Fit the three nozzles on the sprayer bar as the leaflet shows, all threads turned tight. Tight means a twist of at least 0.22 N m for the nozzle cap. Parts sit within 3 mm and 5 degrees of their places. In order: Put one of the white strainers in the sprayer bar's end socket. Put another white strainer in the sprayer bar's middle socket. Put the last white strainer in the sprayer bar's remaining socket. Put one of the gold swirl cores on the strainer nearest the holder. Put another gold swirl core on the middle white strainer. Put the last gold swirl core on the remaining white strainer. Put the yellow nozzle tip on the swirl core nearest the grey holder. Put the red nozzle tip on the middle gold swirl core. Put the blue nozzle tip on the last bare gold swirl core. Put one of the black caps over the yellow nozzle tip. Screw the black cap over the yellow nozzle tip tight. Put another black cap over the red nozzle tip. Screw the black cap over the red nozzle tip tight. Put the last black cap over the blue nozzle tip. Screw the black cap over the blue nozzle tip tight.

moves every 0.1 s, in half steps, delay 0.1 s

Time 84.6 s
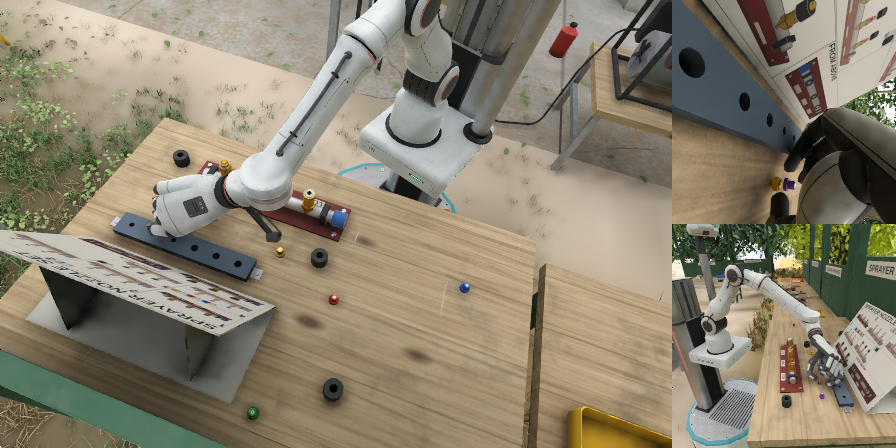C557 R431693375461571558416500445017t524541655i524595657m509562605r486557594l470556584e542592428

R501466502460506475500t500502500r500500496
R501464504453506473500t500501501i500497501m500500502r500500502l501500502
R503468508456504475500t500499500i500500501r500500503
R504472513458504476500t500501499i500498499m500501500r500501499l500501500
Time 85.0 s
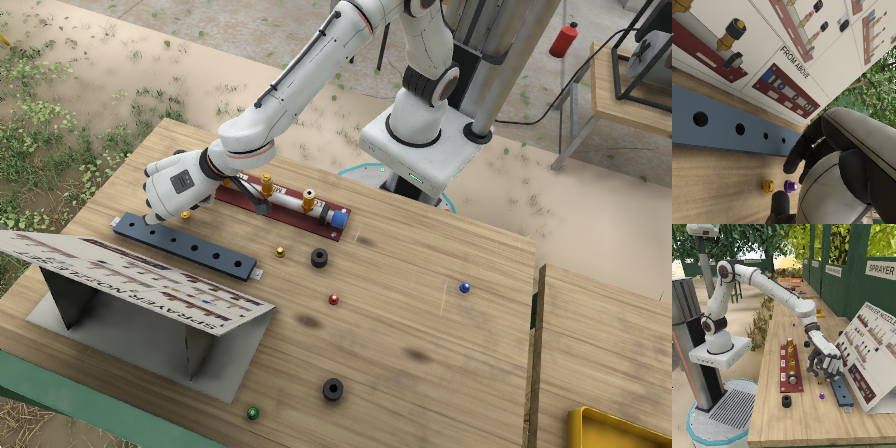C557 R433688373479591537414501448012t524542654i525591656m509561602r486557591l470556582e543587437

R507474515459506478500t500499500i500499500m499501501r500500501l500500501
R504482513461506479500t500502500i500497500m499500500r500500499l500499500
R501500510469504483500t500502500i500497500m500500496r500500496l500500497
R498510507479502488500t500501500i500499500m500500501r500500501l500500501
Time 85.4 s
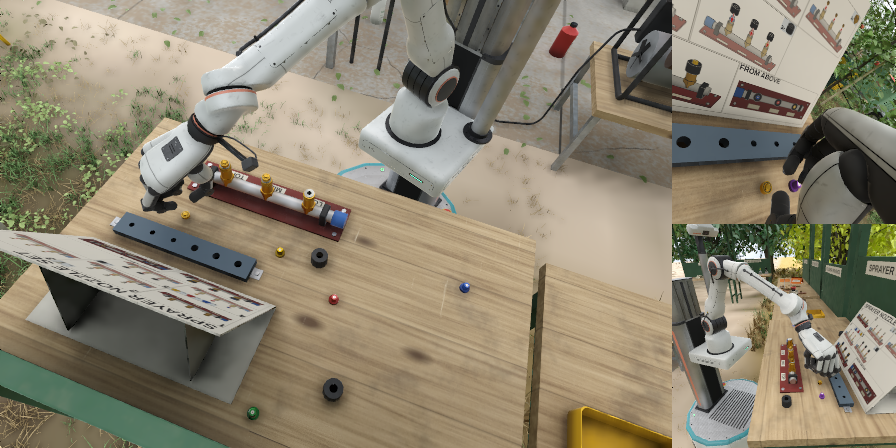C557 R435684374495599509413500451012t524542654i525590656m509562604r486557593l470556584e544583445

Ri500501500m500500503
Rt500500501m500500503
Rm500501502
hold
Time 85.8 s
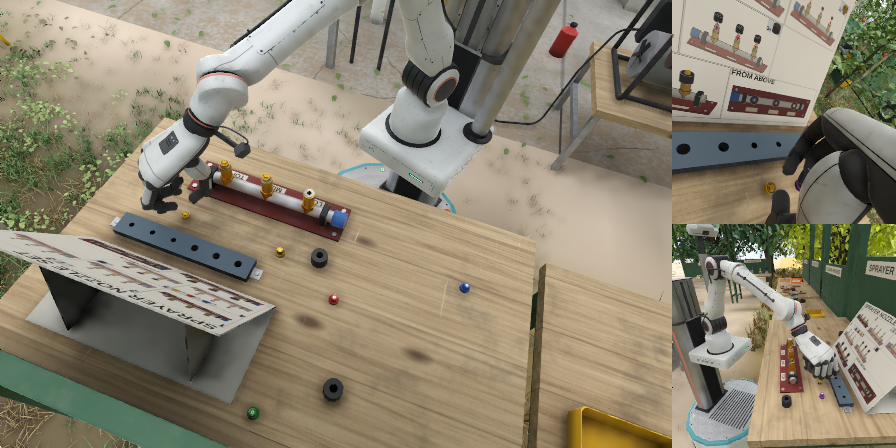C557 R434686374501600500412501452011t524544655i525590656m509561605r486557594l469556585e543584447

R500504500
R497514499
R496522495
R496526495
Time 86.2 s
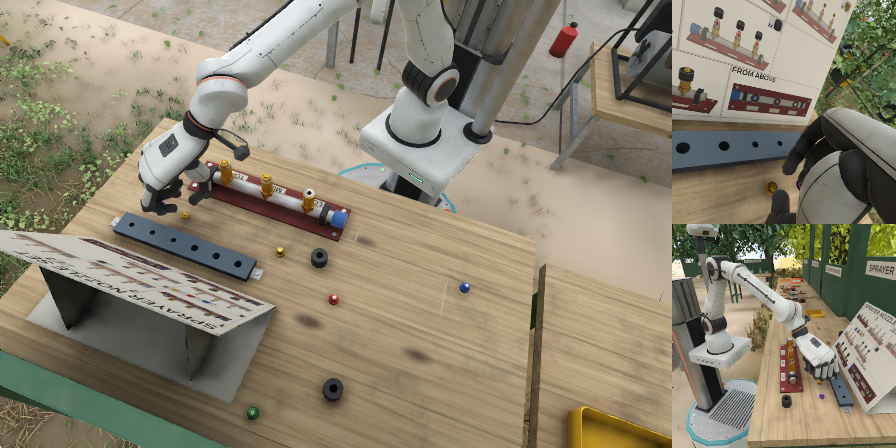C557 R434687374501600500412501452011t525544655i525590656m509562606r486557594l469556585e542584447

R497524497
R497522499
R500516500
R503510501
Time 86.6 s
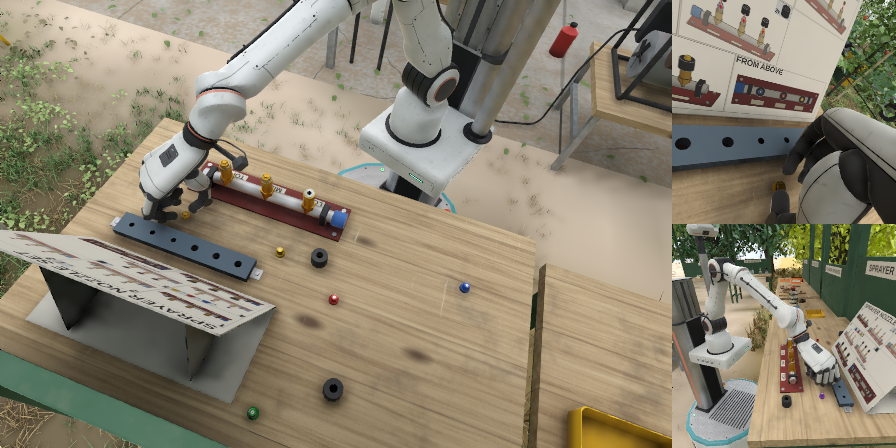C557 R433693373501600500412501452011t525544655i525590656m509562606r486557594l469556585e539586445

hold
hold
R501498502
Rt500504500i500497500
Rt500505500i500495500
